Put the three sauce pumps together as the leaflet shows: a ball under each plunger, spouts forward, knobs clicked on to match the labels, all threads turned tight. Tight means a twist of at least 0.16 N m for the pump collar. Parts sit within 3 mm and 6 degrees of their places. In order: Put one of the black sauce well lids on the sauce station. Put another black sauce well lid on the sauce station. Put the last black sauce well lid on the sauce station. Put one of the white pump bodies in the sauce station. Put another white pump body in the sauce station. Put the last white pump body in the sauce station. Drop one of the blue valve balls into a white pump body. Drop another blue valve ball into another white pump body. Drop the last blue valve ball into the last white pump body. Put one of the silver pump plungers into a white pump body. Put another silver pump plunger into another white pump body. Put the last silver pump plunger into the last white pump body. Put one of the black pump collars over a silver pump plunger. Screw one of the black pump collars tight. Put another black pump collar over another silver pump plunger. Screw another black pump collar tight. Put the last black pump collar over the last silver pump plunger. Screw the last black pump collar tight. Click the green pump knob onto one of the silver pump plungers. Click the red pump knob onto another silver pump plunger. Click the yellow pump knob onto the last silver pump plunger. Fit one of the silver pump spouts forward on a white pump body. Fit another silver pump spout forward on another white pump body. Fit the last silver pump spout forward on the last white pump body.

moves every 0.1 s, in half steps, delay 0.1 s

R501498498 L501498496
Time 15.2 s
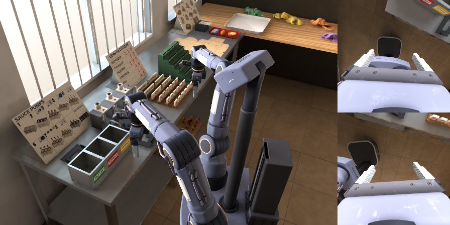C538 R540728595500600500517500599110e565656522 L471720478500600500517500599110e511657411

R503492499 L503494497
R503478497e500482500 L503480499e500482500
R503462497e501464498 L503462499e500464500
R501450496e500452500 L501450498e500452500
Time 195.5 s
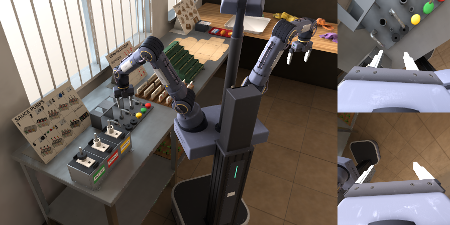C538 R694714652500600500595500531110e641641596 L439760600500600499596500528058e482648559

L504610508e424552529
L500610500e426556530
L501604498e433558534
L501588498e448550535
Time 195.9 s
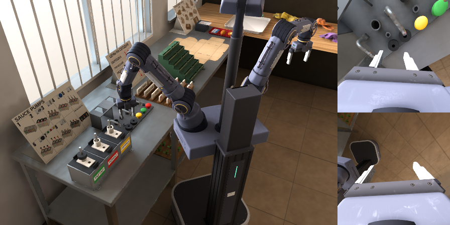C538 R694714652500600500595500531110e641641596 L440783602500600500595500530058e467658566

L501562498e464540526
L501532498
hold
hold
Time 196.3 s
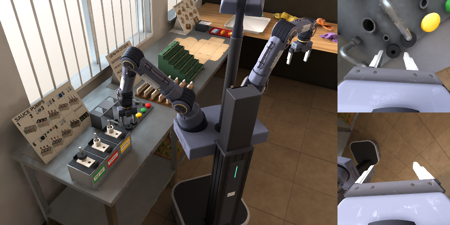C538 R694714652500600500595500531110e641641596 L440795602500600500595500530058e458666571

hold
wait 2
L499498497
hold
hold
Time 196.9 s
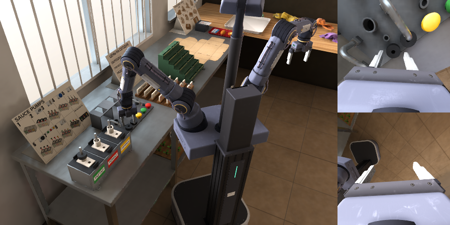C538 R694714652500600500595500531110e641641596 L440794602500600500595500530058e458666571

hold
L499514497500498500500
L499528497
L501536498
L501532498
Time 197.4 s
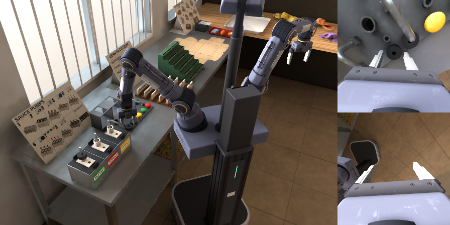C538 R694714652500600500595500531110e641641596 L440798601500600500595500531058e457668572

L501520498
hold
hold
L501498498499500502474
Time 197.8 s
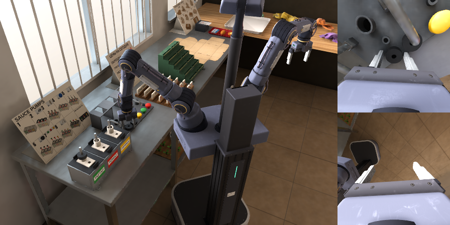C538 R694714652500600500595500531110e641641596 L440802601500600500595500531058e455671574

hold
L501500498500500500500
hold
hold
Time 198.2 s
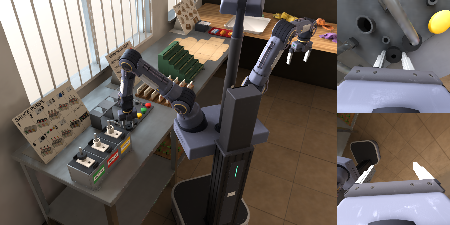C538 R694714652500600500595500531110e641641596 L440801601500600500595500531044e455671575

hold
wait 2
L501476498
L501450498
L501416498
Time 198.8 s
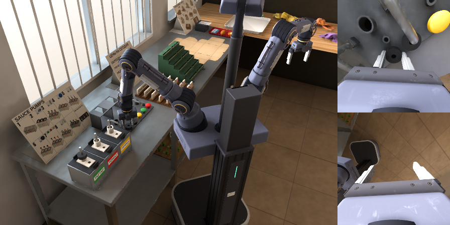C538 R694714652500600500595500531110e641641596 L439799601500600500595500531044e455670574

L503398499
L502382501
L502382501
L499380497500496500500
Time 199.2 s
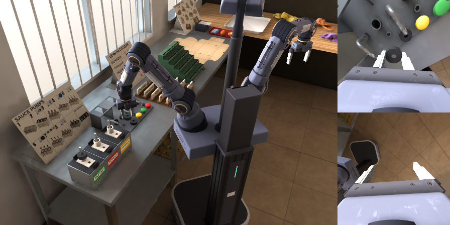C538 R694714652500600500595500531110e641641596 L440777601499600500595501531044e467658566

L496386492500490500500
L490398475501480498500
L481414457499470497500
L477440450498464499500
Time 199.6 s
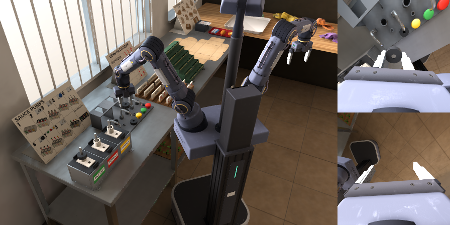C538 R694714652500600500595500531110e641641596 L438753597500600500590500543044e485646558

L480466455500462500500
L480480455500458500500
L480486453500458500500
L476488447500458500500
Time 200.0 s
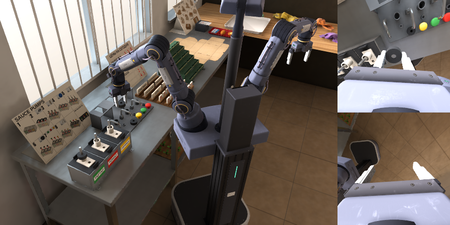C538 R694714652500600500595500531110e641641596 L433748588500600500574500567044e489644556

L475492443500460500500
L473494438500460500500
L472496435500460500500
L472498433500460500500
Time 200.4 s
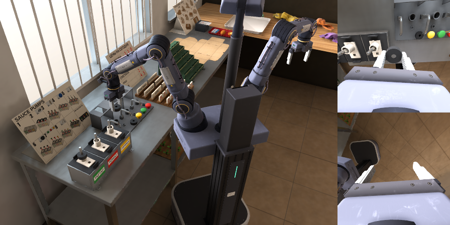C538 R694714652500600500595500531110e641641596 L429746577500600500555500583044e490644556

L472498435499460502500
L472498435497460501500
L472498435498460499500
L472498433500460500500
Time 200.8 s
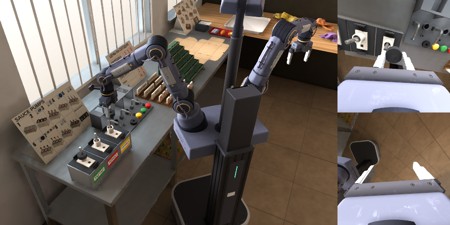C538 R694714652500600500595500531110e641641596 L423746564500600499530501595044e488645556

L470498433500458500500
L470498433499458502500
L472498435499460502500
L472498435500460500500
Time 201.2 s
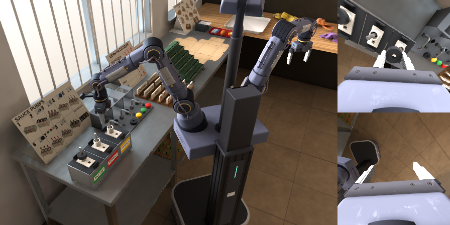C538 R694714652500600500595500531110e641641596 L416746549500600499497501600044e483647555

L473500438500460500500
L474502440500460500500e475516487
L478502448499462502500
L483508458499472502500
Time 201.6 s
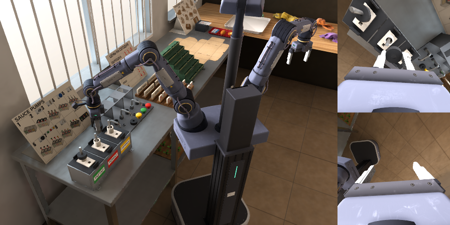C538 R694714652500600500595500531110e641641596 L411746538500600500472500596044e479650554

L488514468500482500500
L494510481500490500500
hold
L500498500
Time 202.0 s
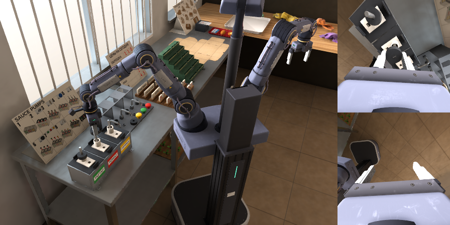C538 R694714652500600500595500531110e641641596 L409748533500600500460500592044e475653552

hold
hold
hold
L500516500
L497532501501500498500
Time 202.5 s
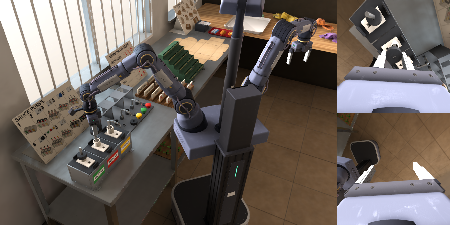C538 R694714652500600500595500531110e641641596 L408748533500600499461500592044e474653552

L499538502
L499536502
L503540503
L503548503
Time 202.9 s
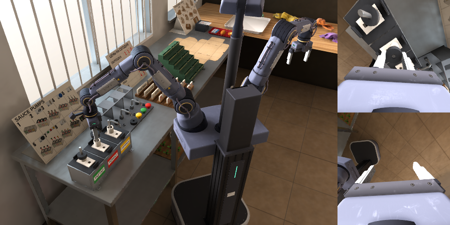C538 R694714652500600500595500531110e641641596 L408755533501600500460501592044e471655552

L503544503
L502530501499506502500
L502516501501540503500
L500506500502580501500
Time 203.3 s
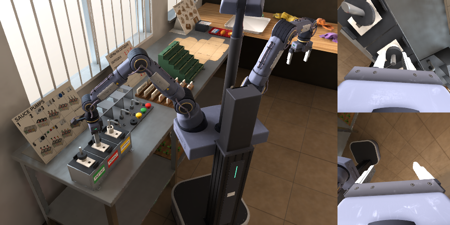C538 R694714652500600500595500531110e641641596 L408764534500600500462501592044e468658552

L500504500500600500500
L500504500500604500500
L500504500500606500500
L500504500500608500500
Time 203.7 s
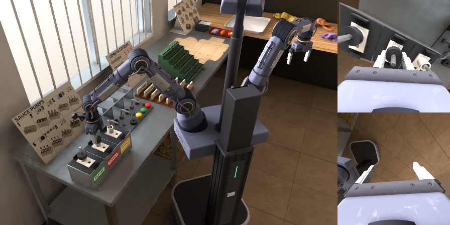C538 R694714652500600500595500531110e641641596 L408764534500600499522501598044e468658549

L500504500500606500500
L500504500501606498500e503504478
L500504500501604498500
L502504501500608500500
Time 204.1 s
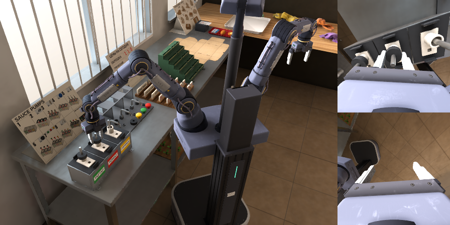C538 R694714652500600500595500531110e641642596 L408764534500600500582500557044e469658546

L502504501500606500500
L502504501501604498500
L500504500501606498500
L500504500500608500500
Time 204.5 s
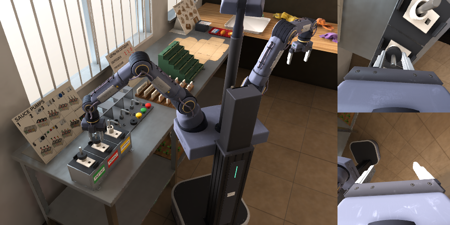C538 R694714652500600500595500531110e641642596 L408764534500600500599500487044e470658543

L502504501500606500500
L502504501500600500511
L500504500500566500500
hold
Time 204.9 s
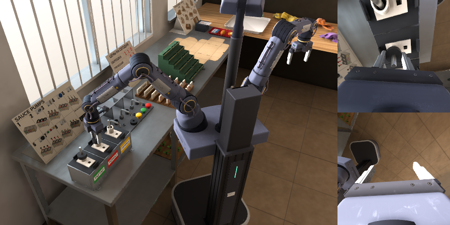C538 R694714652500600500595500531110e641642596 L408764534500600500564500423044e471659540

hold
hold
hold
hold
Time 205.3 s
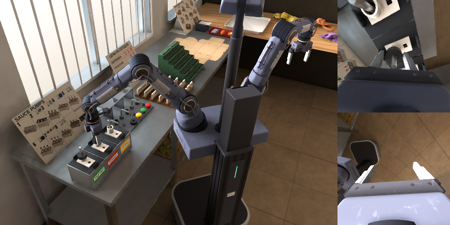C538 R694714652500600500595500531110e641642596 L408765534500600500555501417055e471659540

hold
L503500499500456500500
L503500499500410500500
L500498500500388500500e496498511
L500498500500388500500
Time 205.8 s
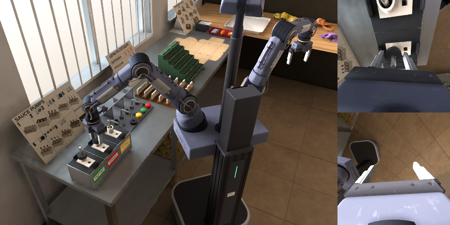C538 R694714652500600500595500531110e641642596 L408765534500600500583501445055e470659541

L500500500501384498500
L502500501501384498500
L502498501500384500500
L502498501500386500500
